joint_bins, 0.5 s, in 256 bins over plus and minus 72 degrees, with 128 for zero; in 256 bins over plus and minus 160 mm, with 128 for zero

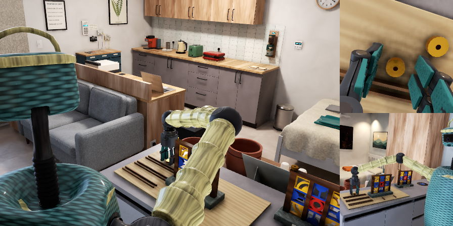R joints 110 22 51 71 119 69 72, 923 -142 37, 0 0 -100, -57 -82 0, 50. Torso joints 691. Base. Camera -429 -320 821, 93 12 -36, 15 -99 4

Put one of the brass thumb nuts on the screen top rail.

128 128 128 128 128 128 128 23 128 128 128 128
